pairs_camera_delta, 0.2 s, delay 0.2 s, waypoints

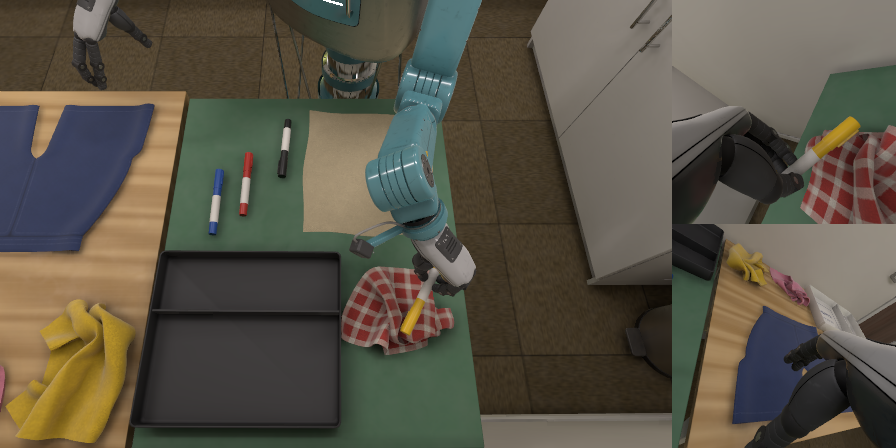R -389 -297 719, -1 38 93, -58 76 -31, 96, tips 15 -12 123, 21 106 124, 4 106 125. L 153 90 625, -2 41 91, -85 -50 20, 9, tips 16 -33 124, 21 -57 125, 5 -57 125. Base. Camera 699, 1 -38 -93

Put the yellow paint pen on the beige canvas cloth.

R: position x=+0 y=+0 z=+0 rotation rx=-0.2 ry=-0.1 rz=+0.0 | L: position x=-26 y=-85 z=+34 rotation rx=+0.0 ry=+9.9 rz=+24.0 grip=-9 thumb thumb_x=+1 thumb_y=-15 thumb_z=-5 index index_x=-1 index_y=+9 index_z=-4 middle middle_x=+0 middle_y=+6 middle_z=-3 | base forward=+0 left=+0 turn_left=+0.0
